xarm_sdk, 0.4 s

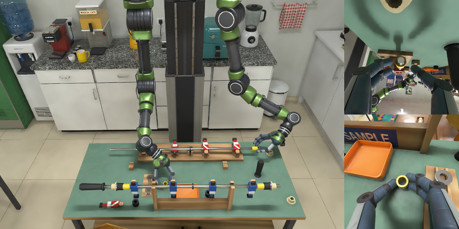R 550 -109 874, 68 19 -71, 27 -96 0, 18, tips 0 -17 145, 12 17 146, -12 19 146. L 342 402 926, 0 -79 -62, 100 -1 0, 38, tips 0 28 145, 12 -27 147, -12 -27 147. Base. Camera 1413 -15 2022, -78 -4 -62, -2 100 -3
right.set_servo_cartesian([550.5, -109.0, 873.5, -179.8, -45.0, 15.4])
right.set_gripper_position(123)
right.move_thumb(0.0, -17.2, 144.9)
right.move_index(11.5, 17.3, 146.1)
right.move_middle(-11.5, 19.0, 146.3)
left.set_servo_cartesian([341.6, 402.0, 925.7, 179.7, 51.7, 89.4])
left.set_gripper_position(254)
left.move_thumb(0.0, 28.0, 145.1)
left.move_index(11.5, -26.5, 146.8)
left.move_middle(-11.5, -26.9, 146.5)
base.move(0.0, 0.0, 0.0)

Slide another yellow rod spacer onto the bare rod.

right.set_servo_cartesian([530.8, -147.1, 905.2, -171.8, -40.0, 3.1])
right.set_gripper_position(14)
right.move_thumb(0.0, -10.1, 142.7)
right.move_index(11.5, 10.3, 144.2)
right.move_middle(-11.5, 12.6, 144.6)
left.set_servo_cartesian([373.3, 362.7, 966.1, 164.5, 41.2, 65.9])
left.move_thumb(0.0, 27.2, 145.0)
left.move_index(11.5, -27.1, 146.8)
left.move_middle(-11.5, -27.0, 146.4)
